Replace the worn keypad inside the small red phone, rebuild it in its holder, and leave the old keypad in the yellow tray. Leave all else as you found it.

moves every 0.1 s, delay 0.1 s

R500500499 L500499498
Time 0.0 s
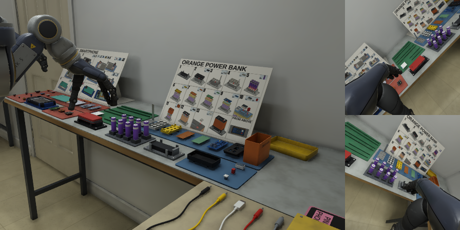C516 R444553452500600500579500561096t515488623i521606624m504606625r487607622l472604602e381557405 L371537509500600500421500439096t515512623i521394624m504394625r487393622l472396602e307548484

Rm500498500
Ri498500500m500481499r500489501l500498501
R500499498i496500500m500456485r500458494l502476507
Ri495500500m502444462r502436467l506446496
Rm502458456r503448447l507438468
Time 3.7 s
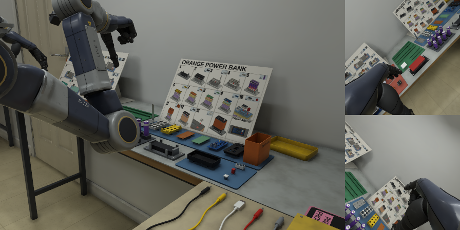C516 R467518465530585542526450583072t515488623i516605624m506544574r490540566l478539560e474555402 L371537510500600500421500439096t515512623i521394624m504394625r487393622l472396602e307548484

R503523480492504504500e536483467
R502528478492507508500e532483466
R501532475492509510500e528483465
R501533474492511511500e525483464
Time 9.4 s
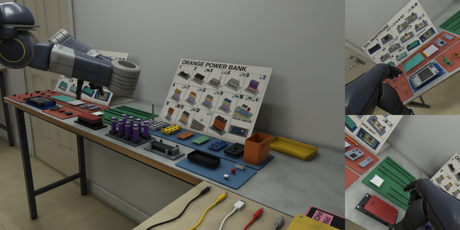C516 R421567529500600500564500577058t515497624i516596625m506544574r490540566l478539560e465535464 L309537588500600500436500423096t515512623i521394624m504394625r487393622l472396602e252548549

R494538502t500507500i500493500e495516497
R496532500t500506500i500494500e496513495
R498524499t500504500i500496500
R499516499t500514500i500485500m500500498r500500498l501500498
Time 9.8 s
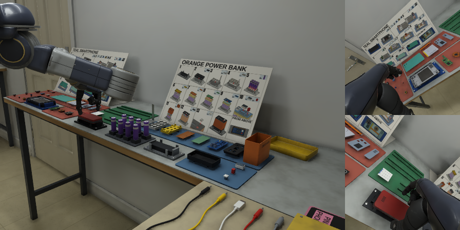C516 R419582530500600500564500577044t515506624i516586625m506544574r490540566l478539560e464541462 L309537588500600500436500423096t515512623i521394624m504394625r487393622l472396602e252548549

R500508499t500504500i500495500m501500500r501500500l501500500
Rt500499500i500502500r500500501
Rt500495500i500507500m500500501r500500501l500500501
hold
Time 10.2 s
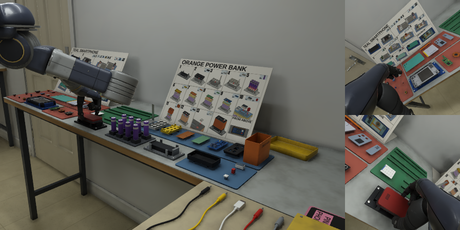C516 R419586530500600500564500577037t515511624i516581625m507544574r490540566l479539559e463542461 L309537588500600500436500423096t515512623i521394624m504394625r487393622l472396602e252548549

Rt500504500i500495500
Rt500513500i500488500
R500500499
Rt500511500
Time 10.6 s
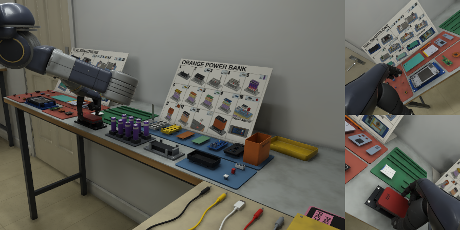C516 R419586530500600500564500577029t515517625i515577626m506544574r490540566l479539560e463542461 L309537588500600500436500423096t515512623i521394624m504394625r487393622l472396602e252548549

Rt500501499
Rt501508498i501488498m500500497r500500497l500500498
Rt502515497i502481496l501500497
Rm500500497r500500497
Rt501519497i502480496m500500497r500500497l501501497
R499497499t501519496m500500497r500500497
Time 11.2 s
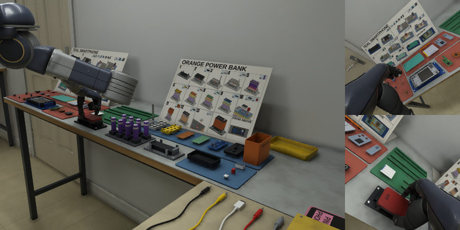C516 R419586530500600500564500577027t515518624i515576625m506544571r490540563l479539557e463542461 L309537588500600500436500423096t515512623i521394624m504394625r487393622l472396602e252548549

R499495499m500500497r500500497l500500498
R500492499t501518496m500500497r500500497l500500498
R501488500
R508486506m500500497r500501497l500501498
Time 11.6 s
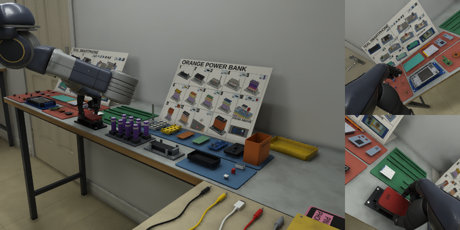C516 R419583530500600500564500577027t515518624i515576625m506544567r490540559l479540554e464541462 L309537588500600500436500423096t515512623i521394624m504394625r487393622l472396602e252548549

R518486514e504488497
R529491523m500500497l500501498e505488493
R537497529e504491492
R540499532m500501498r499501499l500501499e503493496
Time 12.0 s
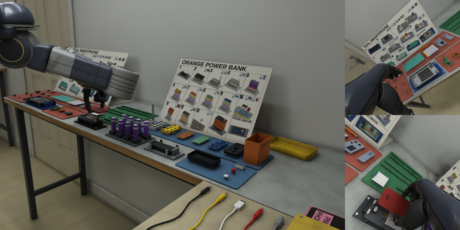C516 R428579538500600500564500577027t515518624i515576625m506544564r490541557l478541552e465537460 L309537588500600500436500423096t515512623i521394624m504394625r487393622l472396602e252548549

R540499533e502494501
R540499533e501494505
R540500533r500502499e500494509
R540500533e500495511
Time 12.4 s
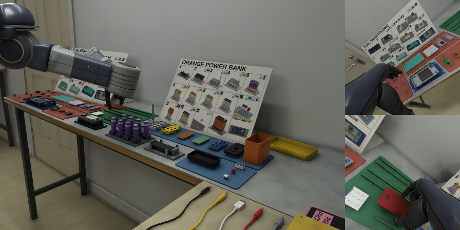C516 R446579552499600499564501577027t515518624i515576625m506545562r490542556l478542551e466534462 L309537588500600500436500423096t515512623i521394624m504394625r487393622l472396602e252548549

R540500532e499496513
R539501532e498496516
R537504530e497497517
R525516520
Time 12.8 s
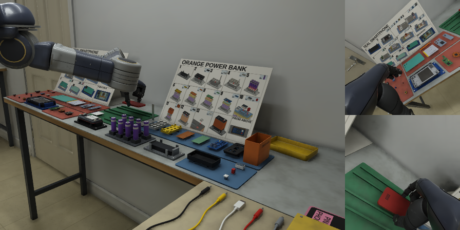C516 R466580567499600499564501577027t515518624i515576625m506545562r490543556l478542551e465532469 L309537588500600500436500423096t515512623i521394624m504394625r487393622l472396602e252548549

R512528510
R503527503
R501518499
R500509499
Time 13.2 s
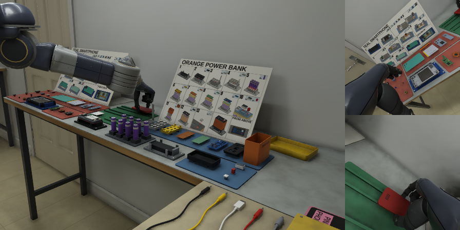C516 R470589570499600500564501577027t515518624i515576625m506545562r490543556l478542551e464537471 L309537588500600500436500423096t515512623i521394624m504394625r487393622l472396602e252548549

R500503499
R499500499
hold
Rt501514497i501485497
Rt500505499i500495499
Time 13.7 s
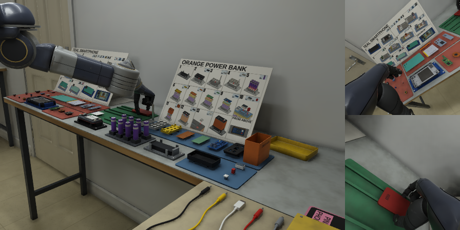C516 R470591570500600500564500577028t515517624i515576625m506545562r490543556l478542551e464538471 L309537588500600500436500423096t515512623i521394624m504394625r487393622l472396602e252548549

Rt500499500i500501500
Rt500498500i500502500
Rt500497500i500503500
Rt500496500i500504500
Rt500496500i500504500m500499505r500498504l501498502
Ri500502500m500499506r500499503l501497503
R500498499m500501507r500498507l500499504
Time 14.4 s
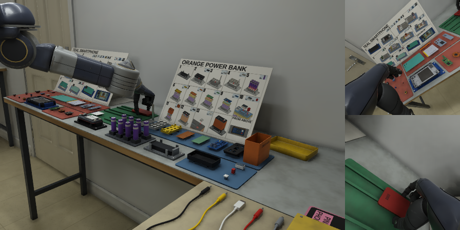C516 R470591570500600500564500577035t515513624i515581625m506544565r490542558l479541552e464538471 L309537588500600500436500423096t515512623i521394624m504394625r487393622l472396602e252548549

R500492499m500500506r500500504l500499503
R500485499m500500505r500499503
R500483499m500499504r500500502l500500502e503489501
R500485499r500500502
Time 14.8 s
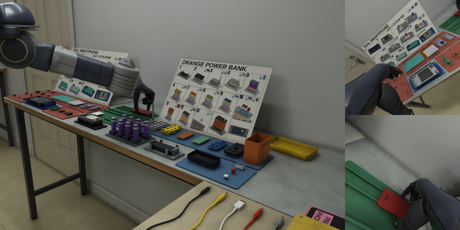C516 R470586570500600500564500577036t515512624i515581625m506544573r490541563l478539556e464535471 L309537588500600500436500423096t515512623i521394624m504394625r487393622l472396602e252548549

R500491498r500500502l501500502
Rr500500502l501500502
hold
Rr500499501l500500502
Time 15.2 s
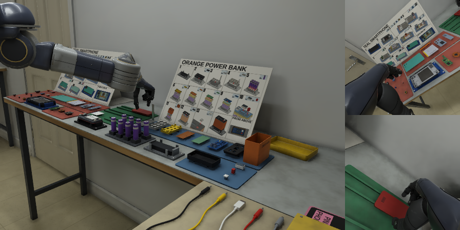C516 R470584570500600500564500577036t515512624i515581625m506544574r490540566l479539559e465534471 L309537588500600500436500423096t515512623i521394624m504394625r487393622l472396602e252548549

Rr500499501l500500501
Rt500498501i500503501
Rt500491501i500511501
Rt500482500i500519499
Rt501480498i501520497
Rt501485498
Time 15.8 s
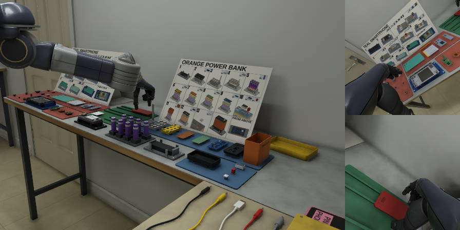C516 R470584570500600500564500577056t515499625i515596626m506544574r490540566l479539559e465534471 L309537588500600500436500423096t515512623i521394624m504394625r487393622l472396602e252548549

Ri500506499
Rt500497499
hold
hold
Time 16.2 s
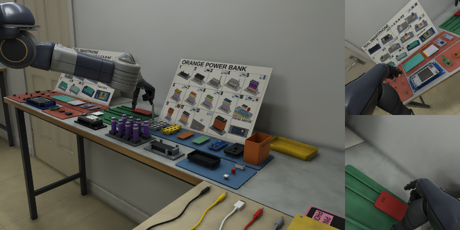C516 R470584570500600500564500577071t515488623i515606624m506544574r490540566l479539559e465534471 L309537588500600500436500423096t515512623i521394624m504394625r487393622l472396602e252548549

hold
hold
R491495494t500513502i500493502
R480492489t500517500i500489502
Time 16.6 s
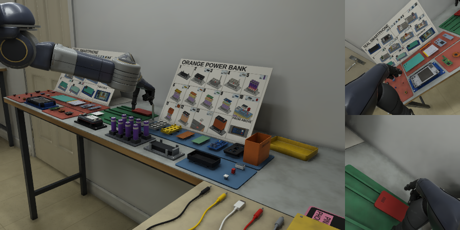C516 R467583568500600500564500577064t515494624i515602625m506544574r490540566l479539559e465534470 L309537588500600500436500423096t515512623i521394624m504394625r487393622l472396602e252548549

R468493481t500517496i500486501
R458497476t500512490i500488496e501502493
R453500473t501512484i500490490e501502494
R453500473t501510487i501488483e499504498
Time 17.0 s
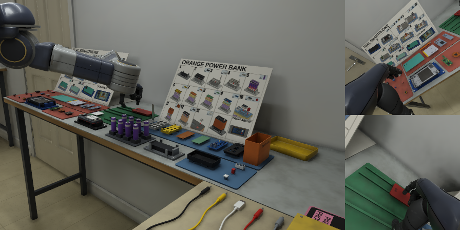C516 R451581560500600501564500577039t516511615i515586622m506544574r490540566l479539559e465535467 L309537588500600500436500423096t515512623i521394624m504394625r487393622l472396602e252548549

R453500473t500507492i501490486e498506502
R453500473i501491492e497506506
R452501473t500503499i500497498e495507511
R452500473t500501499e493508516
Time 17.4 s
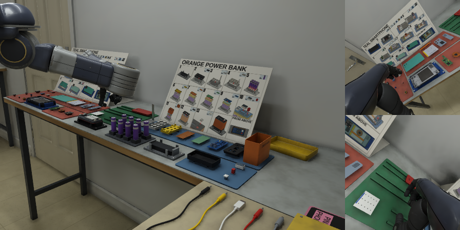C516 R428582549500600501564499576026t516519607i516574608m506544574r490540566l479539559e464538469 L309537588500600500436500423096t515512623i521394624m504394625r487393622l472396602e252548549

R453500473t500504499i500497499m500500499r500500499l500500499e491508521
R455500474t500501500i500499500m500500501r499500500l501500500e489508525
R465504479t500502500i500496499m500500499r500500499
R477508486t501500500i500501500m500500501r500500501l500500501
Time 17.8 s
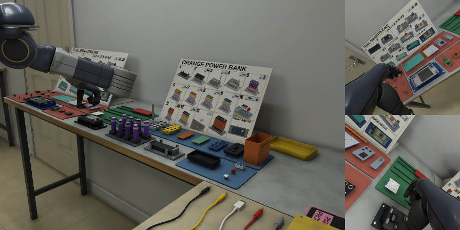C516 R411582540500600501564500576023t516521606i517573608m506543574r490540566l479539559e460542478 L308537588500600500436500423096t515512623i521394624m504394625r487393622l472396602e252548549

R489506493
Rt500499500
hold
hold
R500508499
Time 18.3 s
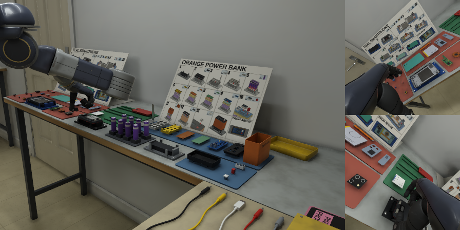C516 R409584539500600500564500577024t517520606i517574607m506544575r490540567l478539560e459543479 L309537588500600500436500423096t515512623i521394624m504394625r487393622l472396602e252548549

R501515499
R501512499
R500506499
hold
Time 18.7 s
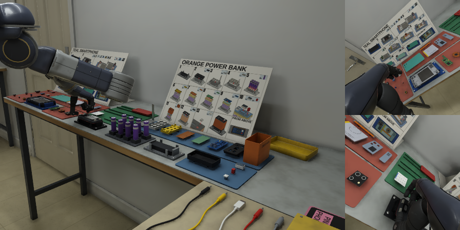C516 R409589539500600500564500577024t516520606i517574607m506544575r490540567l478539560e458545478 L309537588500600500436500423096t515512623i521394624m504394625r487393622l472396602e252548549

R500501499
hold
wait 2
Rt501505500i501495500
hold
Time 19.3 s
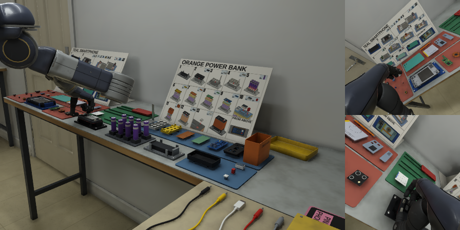C516 R409589539500600500564500577023t517521606i517573607m506544575r490540567l478539560e458545478 L309537588500600500436500423096t515512623i521394624m504394625r487393622l472396602e252548549

hold
Rt500499500i499500500r500500499
Rt500501499i500499499m500500498r500500498l501500498
Rt499502499i500497499m500500497r500500497l501500497
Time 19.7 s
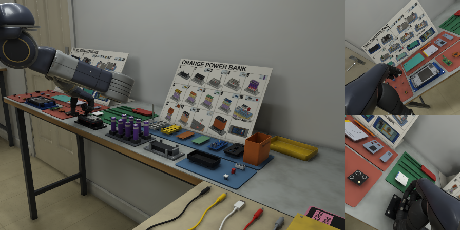C516 R409589539500600500564500577019t517523606i517569607m506544575r490540566l478539560e458545478 L309537588500600500436500423096t515512623i521394624m504394625r487393622l472396602e252548549

Rt500503499m500500497r500500497
Rt500505499i500496499m500500497r500500497l501500497
Rm500500497r500500497
Ri500496499m500500497r500500497l501500498
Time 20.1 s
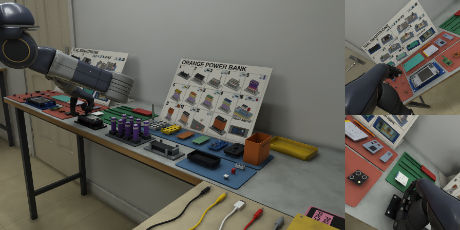C516 R409589539500600500564500577017t517524606i517568607m506544571r490540562l479539556e458545478 L309537588500600500436500423096t515512623i521394624m504394625r487393622l472396602e252548549

Rm500500497r500500497l500500498
Rm500500497r500500497l500500498
Rm500500497l500500498
Ri501496499m500500497r500501498l500501498
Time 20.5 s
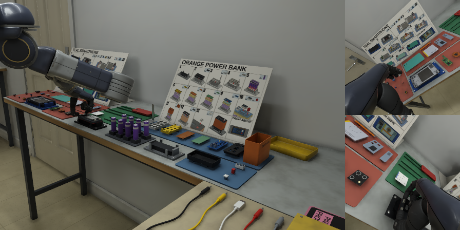C516 R408589539500600500564500577016t517525607i517568607m506544567r490540559l479539554e458545478 L308537588500600500436500423096t515512623i521394624m504394625r487393622l472396602e252548549

Rm500500497
Rm500501498r500501498l500501499
Rm500501498r499501499l500501499
Rm500501499l500501499
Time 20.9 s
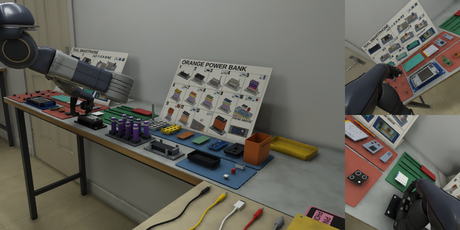C516 R409589539500600500564500577017t517525607i518568607m506544563r490541557l479541552e458545478 L309537588500600500436500423096t515512623i521394624m504394625r487393622l472396602e252548549

Rr500502499l500501499
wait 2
Rr499501499
R501499499
hold
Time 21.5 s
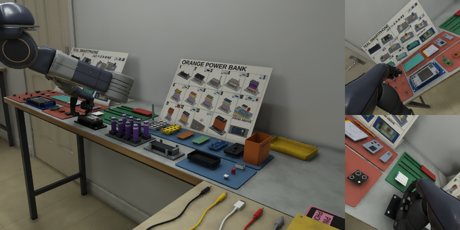C516 R409589539500600500564500577017t517525606i518568607m506545563r490543556l478542551e458545478 L309537588500600500436500423096t515512623i521394624m504394625r487393622l472396602e252548549

R500499499
hold
hold
hold
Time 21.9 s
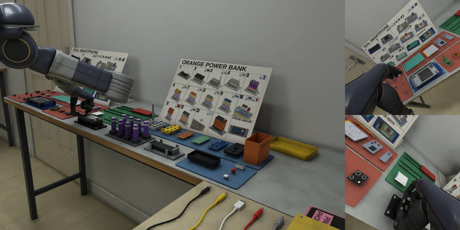C516 R409589539500600500564500577016t517525607i518567607m506545563r489543556l478542551e458545478 L309537588500600500436500423096t515512623i521394624m504394625r487393622l472396602e252548549

Rt500503499i500497499
Rt500501500i500499500
R500499500t500499500i500501500
Rt500497500i500502500
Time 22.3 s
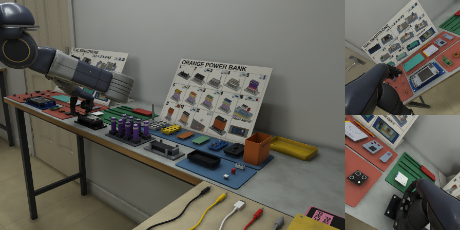C516 R409588539500600500564500577017t517524607i518568607m506545563r489543556l478542551e458545478 L309537588500600500436500423096t515512623i521394624m504394625r487393622l472396602e252548549

Rt500496500i500504500
Rt499496500i499504500
Ri499504500m500499502r500499502l500499501
Rm500499506r500498504l500499504
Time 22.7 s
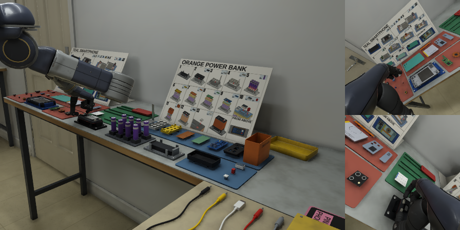C516 R409588539500600500564500577023t517520607i517572607m506545563r490543556l478541551e458545478 L309537588500600500436500423096t515512623i521394624m504394625r487393622l472396602e252548549

Rt500500499l500499503
Rm500500506r500499506l501499505
R500499498m500500506
R500496498r500500504l500500503
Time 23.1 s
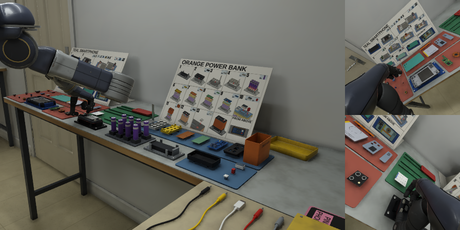C516 R409588539500600500564500577024t517520606i517573607m506544572r490541563l478540557e458545478 L309537588500600500436500423096t515512623i521394624m504394625r487393622l472396602e252548549

R502494498m500500503l500500502e502494501
R508494492r500500502
R517496486m500500501l501500501
R525498479l501500501
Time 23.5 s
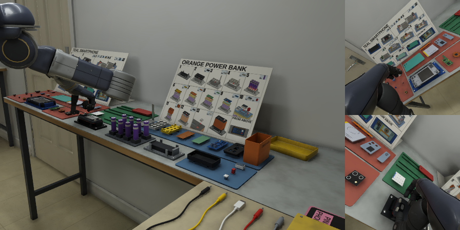C516 R413586535500600500564500577024t517520606i517573607m506544574r490541565l478540558e461543473 L308537588500600500436500423096t515512623i521394624m504394625r487393622l472396602e252548549

R530499475r500499501e515488451
R532500474e513484445
R530501475l500499501e508485445
R523503481
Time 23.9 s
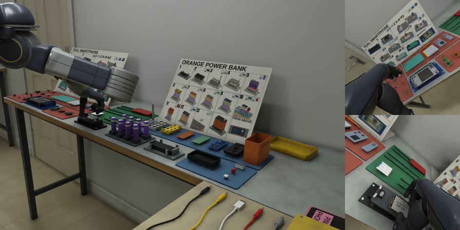C516 R425586525500600500564500577024t517520606i517573607m506544574r490540566l479539559e465537450 L309537588500600500436500423096t515512623i521394624m504394625r487393622l472396602e252548549

R514505488
R506505495
R502504498
R500503499
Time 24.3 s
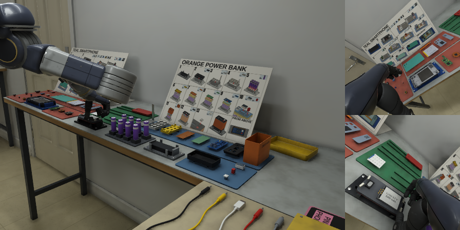C516 R429589522500600500564500577024t517520606i517573607m506544574r490540566l478539560e465536442 L309537588500600500436500423096t515512623i521394624m504394625r487393622l472396602e252548549

hold
hold
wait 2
Rt500504500i500495500
hold
